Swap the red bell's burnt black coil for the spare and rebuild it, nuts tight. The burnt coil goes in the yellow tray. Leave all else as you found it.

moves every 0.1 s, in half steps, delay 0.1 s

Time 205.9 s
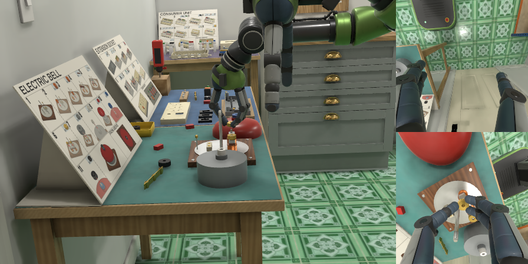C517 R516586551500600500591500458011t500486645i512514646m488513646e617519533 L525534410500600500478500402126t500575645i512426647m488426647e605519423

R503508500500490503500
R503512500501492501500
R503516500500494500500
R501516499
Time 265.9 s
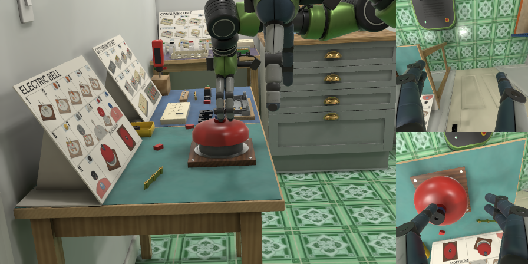C517 R513574530499600492487492401087t500446645i512550646m488550647e597518531 L525534410500600500478500402126t500575645i512426647m488426647e605519423

R436498513
R444498543
R472500558t500497500
R506500563t500496500
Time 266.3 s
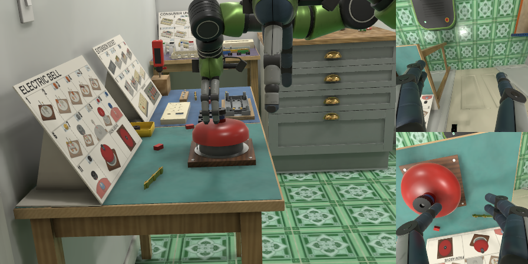C517 R504574529499600492487492401081t500452646i512550646m488550647e588516529 L525535409500600500478500402126t500575645i512426647m488426647e605519423

R539500545t500495499
R564498520t500496499
R571500489t500496499
R564500460
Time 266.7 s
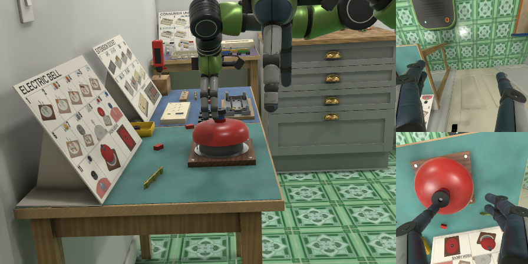C517 R504574536499600491488491401085t500449646i512550646m488550647e591517531 L525535410500600500478500402126t500575645i512426647m488426647e606519423

R543500452t500503501
R523498463t500505501
Rt500504501
R503500494
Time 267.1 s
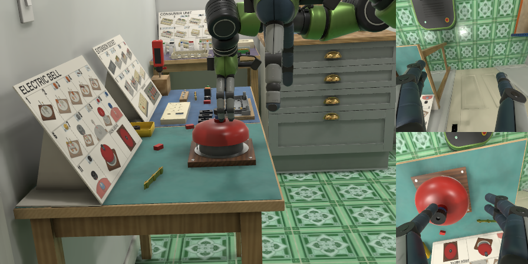C517 R514574531499600492488492401087t500446645i512550646m488550647e598518531 L525534410500600500478500402126t500575645i512426647m488426647e605519423

hold
hold
R489500485
R473500473
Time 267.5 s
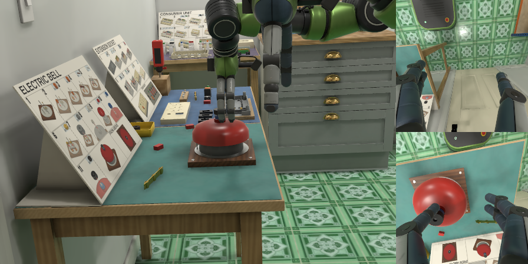C517 R514575530499600492487491401085t500448646i512550646m488550647e598518531 L525535410500600500478500402126t500575645i512426647m488426647e605519423

R449500477
R435498497
R438498527
R453498552
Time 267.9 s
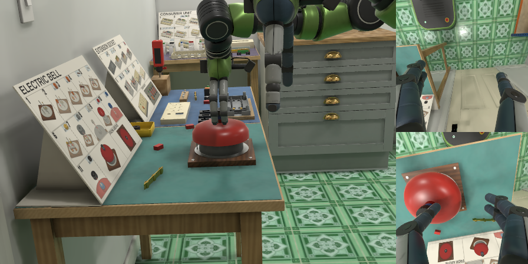C517 R508575527499600492487492401081t500452646i512550646m488550647e591517529 L525534409500600500478500402126t500575645i512426647m488426647e605519423

R488500563t500494499
R522500559
R554500535t500493499
R569498504
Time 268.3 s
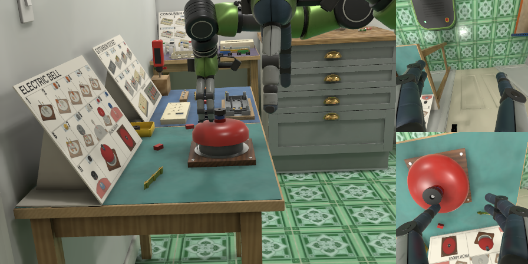C517 R503575535499600491487491401084t500449645i512550646m488550647e588516531 L525535409500600500478500402126t500575645i512426647m488426647e605519423

R568498473
R550498451t500502500
R517500441t500504501
R487500447t500505501
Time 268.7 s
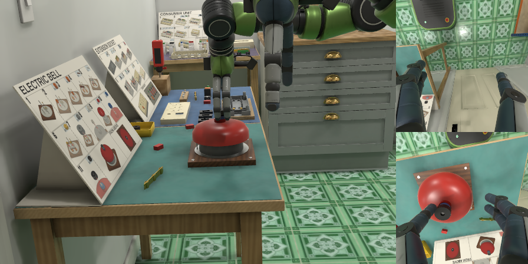C517 R513575533499600491488491401090t500443645i512550646m488550647e597518531 L525534410500600500478500402126t500575645i512426647m488426647e605519423

R453500470
R432498500t500503500
R429498535t500501500
R446500563
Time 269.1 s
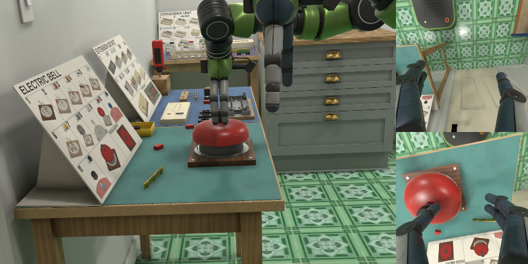C517 R508575527499600492487492401082t500451646i512550646m488550647e591517529 L525534409500600500478500402126t500575645i512426647m488426647e605519423

R485500566t500495500
R523500552t500494500
R557498524t500498500
R575498496
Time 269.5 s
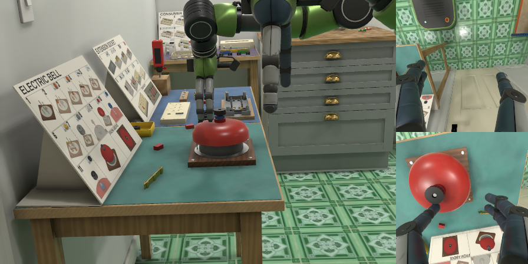C517 R502575535499600491487491401084t500449646i512550646m488550647e587516531 L525535409500600500478500402126t500575645i512426647m488426647e605519423

R572498463
R555500439t500504500
R518500437t500506500
R481500450t500506500
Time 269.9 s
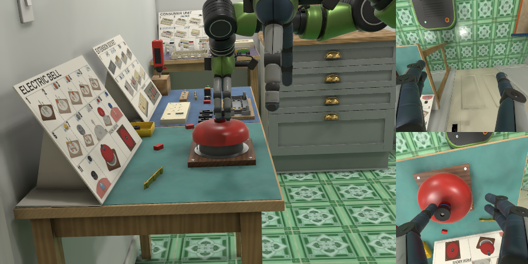C517 R513575533499600492488491401088t500445645i512550646m488550647e598518531 L525534410500600500478500402126t500575645i512426647m488426647e605519423

R448500479t500501500
R429498506
R435498538
R451498562t500496500
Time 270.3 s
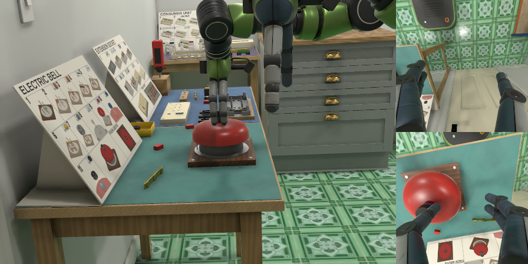C517 R508575527499600492487492401081t500452645i512550646m488550647e591517529 L525535409500600500478500402126t500575645i512426647m488426647e605519423

R486500565t500494500
R523500552t500493500
R556498522t500498500
R575498496
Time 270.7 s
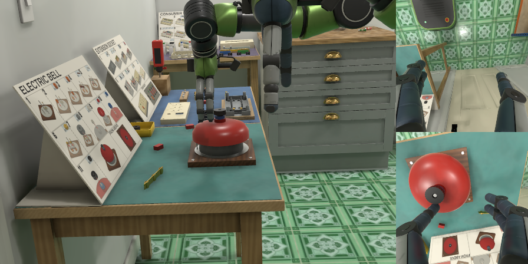C517 R502575535499600491487491401084t500449646i512550646m488550647e587516531 L525535409500600500478500402126t500575645i512426647m488426647e605519423

R569498463
R555500439t500504500
R518500437t500506501
R482498451t500507501
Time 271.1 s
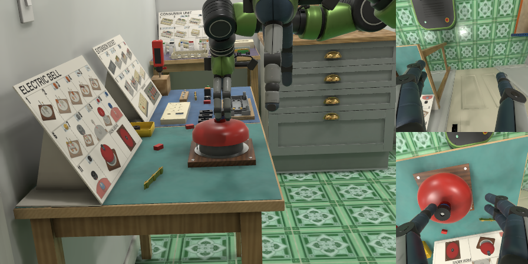C517 R513575533499600492488491401089t500444645i512550646m488550647e597518531 L525534410500600500478500402126t500575645i512426647m488426647e605519423

R448500479t500502500
R430498504
R433500537t500499500
R449498560t500496500
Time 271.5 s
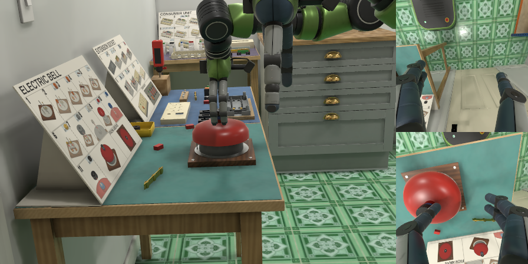C517 R508575527499600492487492401081t500452646i512550646m488550647e591517529 L525535409500600500478500402126t500575645i512426647m488426647e605519423

R486500565t500494500
R523500552t500493499
R556498522t500498500
R574498495
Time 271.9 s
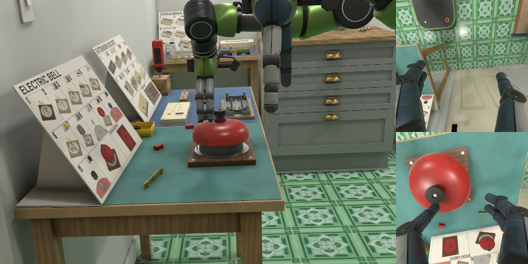C517 R503575536499600491487491401085t500448646i512550646m488550647e587516531 L525535410500600500478500402126t500575645i512426647m488426647e605519423

R571498462t500502500
R558500441
R535500446t500507501
Rt500506501
